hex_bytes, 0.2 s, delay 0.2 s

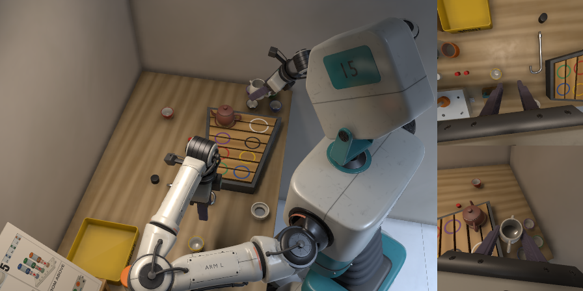R 132 1039 1083, -47 81 35, 59 -1 81, 57. L -44 1022 600, 0 100 0, 17 0 99, 41. Base. Camera 1159, 0 78 63, 100 1 0

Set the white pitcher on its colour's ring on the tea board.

70666D8129118026959D4800800800800800800AE1800800800
